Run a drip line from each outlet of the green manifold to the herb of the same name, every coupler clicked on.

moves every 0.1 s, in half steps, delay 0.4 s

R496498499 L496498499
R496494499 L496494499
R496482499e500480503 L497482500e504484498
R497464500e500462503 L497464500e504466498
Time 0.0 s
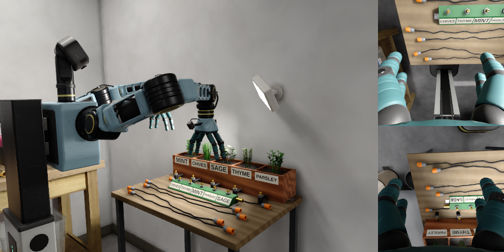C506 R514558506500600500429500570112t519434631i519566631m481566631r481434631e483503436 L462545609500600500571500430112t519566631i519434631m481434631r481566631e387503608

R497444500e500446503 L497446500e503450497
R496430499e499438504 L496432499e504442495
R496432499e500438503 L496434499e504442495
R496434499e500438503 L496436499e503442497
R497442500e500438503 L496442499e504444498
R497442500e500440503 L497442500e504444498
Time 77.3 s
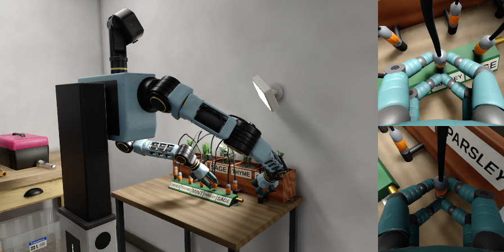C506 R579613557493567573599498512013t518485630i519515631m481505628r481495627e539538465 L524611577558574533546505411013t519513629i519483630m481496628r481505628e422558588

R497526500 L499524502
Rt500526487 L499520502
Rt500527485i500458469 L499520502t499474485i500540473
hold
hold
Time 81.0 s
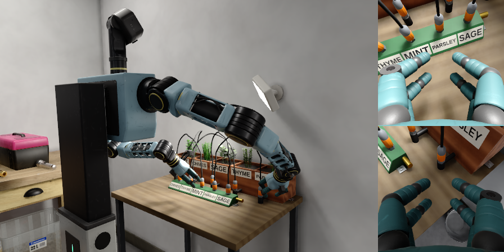C506 R581604530493568573599497512030t519477631i519524631m481523631r481476631e538527446 L501603564558574533545504411031t519524631i519477631m481477631r481523631e405564587

hold
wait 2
R498500499
hold
hold
R496498499
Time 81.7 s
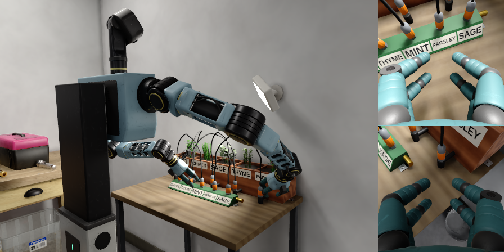C506 R582604529493568573599497512030t519477631i519524631m481523631r481476631e537526445 L500602563558575533546505411031t519524631i519477631m481477631r481523631e404564587

hold
hold
hold
hold
hold
hold
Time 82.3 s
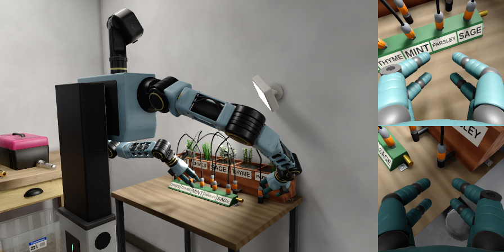C506 R582604529493568573599498512030t519477631i519524631m481523631r481476631e537526445 L500602563558574533546505411031t519524631i519477631m481477631r481523631e404564587

hold
hold
hold
hold
hold
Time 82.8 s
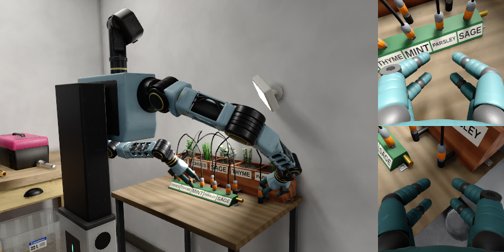C506 R582604529493568573599498512030t519477631i519524631m481523631r481476631e537526445 L500602563558575533546505411031t519524631i519477631m481477631r481523631e404564587

done
